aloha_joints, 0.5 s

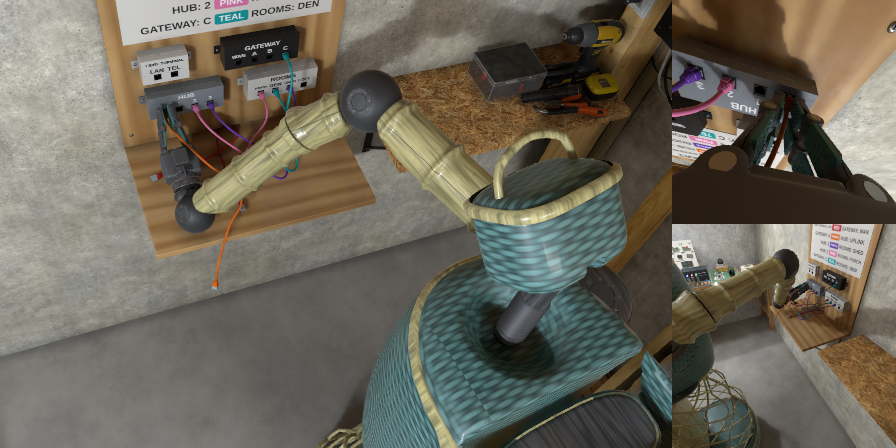R joints 102 -15 39 80 10 99 -43, 895 228 1045, 94 -8 34, 9 100 -2, 12. Torso joints 693. Base. Camera -175 522 2260, 45 -35 -82, -46 -88 12
[1.775, -0.257, 0.678, 1.391, 0.167, 1.720, -0.742, 0.10, 0.693, 0.000, 0.000, 0.000]

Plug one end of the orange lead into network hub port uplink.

[1.777, -0.254, 0.685, 1.402, 0.174, 1.719, -0.742, 0.20, 0.693, 0.000, 0.000, 0.000]
